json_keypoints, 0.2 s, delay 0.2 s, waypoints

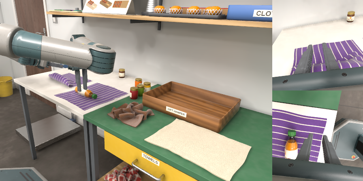R 464 -256 112, 0 0 -100, -100 2 0, 28. L 637 252 117, 94 -4 -34, -4 -100 0, 28. Base. Camera -195 -1180 529, 72 59 -36, 64 -77 3
{"right": {"points": [463.2, -255.9, 231.9, 487.7, -256.5, 111.9, 439.6, -255.5, 111.8]}, "left": {"points": [524.3, 256.9, 157.6, 636.0, 228.1, 116.7, 638.0, 276.5, 116.8]}, "base": [0.0, 0.0, 0.000]}

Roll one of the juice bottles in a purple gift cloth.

{"right": {"points": [463.5, -256.5, 231.4, 488.0, -257.1, 111.5, 439.9, -256.1, 111.4]}, "left": {"points": [523.1, 258.0, 127.9, 634.2, 214.9, 87.2, 637.5, 291.2, 87.1]}, "base": [-0.4, -0.4, 0.000]}
